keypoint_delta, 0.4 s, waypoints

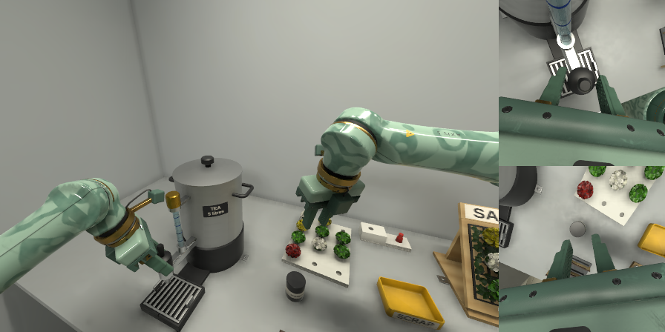R 146 280 348, -7 97 25, 97 0 26, 30. L -195 369 321, 35 90 25, 58 0 -81, 46. Base. Head -20 23. Camera 1270, 0 39 92, 100 0 0

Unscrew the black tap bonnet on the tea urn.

R500501501500499499500499499 L492500542470500428566500407 B500500500 E501500
